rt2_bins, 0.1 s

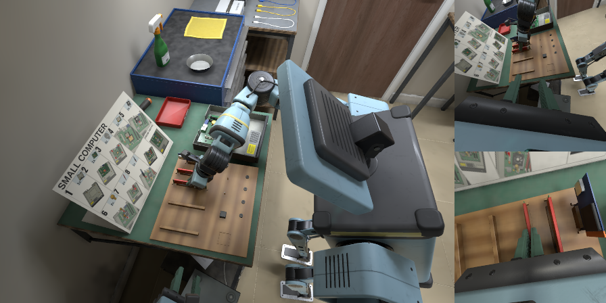R 597 -35 40, 50 2 -86, 2 -100 0, 5. L 476 319 247, 15 -80 -58, -87 17 -46, 36. Base. Camera 366 412 911, 11 -57 -81, -98 -20 0

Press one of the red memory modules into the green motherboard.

0 128 128 128 128 128 128 255 128 128 128 128 128 128 172 128 128 128
